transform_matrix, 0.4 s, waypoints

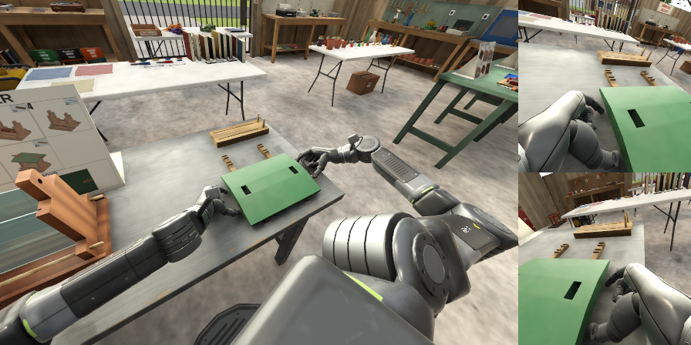R 286 -538 13, 19 71 -67, 96 -27 -1, 47, tips 15 4 123, 15 89 124, 6 44 75, -10 40 66, -21 39 60. L 360 -252 14, -19 -72 -67, -97 23 2, 47, tips 15 -4 124, 15 -90 124, 7 -43 74, -10 -40 66, -22 -39 59. Base. Head -46 42. Camera 98 -64 479, 45 -53 -72, -71 -70 7
right matrix: 0.190 0.963 0.190 0.286 0.646 -0.268 0.715 -0.538 0.739 -0.013 -0.673 0.013; gripper: 0.047; thumb: 0.015 0.004 0.123; index: 0.015 0.089 0.124; middle: 0.006 0.044 0.075; ring: -0.010 0.040 0.066; little: -0.021 0.039 0.060
left matrix: -0.141 -0.972 -0.189 0.360 -0.655 0.235 -0.718 -0.252 0.742 0.022 -0.670 0.014; gripper: 0.047; thumb: 0.015 -0.004 0.124; index: 0.015 -0.090 0.124; middle: 0.007 -0.043 0.074; ring: -0.010 -0.040 0.066; little: -0.022 -0.039 0.059
base: 0.000 0.000 0.000
head: -0.800 0.734

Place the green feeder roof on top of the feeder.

right matrix: 0.191 0.963 0.190 0.290 0.645 -0.269 0.715 -0.521 0.739 -0.014 -0.673 0.013; thumb: 0.014 0.004 0.123; index: 0.015 0.090 0.124; middle: 0.006 0.044 0.074; ring: -0.009 0.040 0.066
left matrix: -0.141 -0.972 -0.188 0.355 -0.655 0.234 -0.719 -0.269 0.743 0.022 -0.669 0.013; thumb: 0.013 -0.004 0.124; middle: 0.007 -0.043 0.075
head: -0.797 0.734
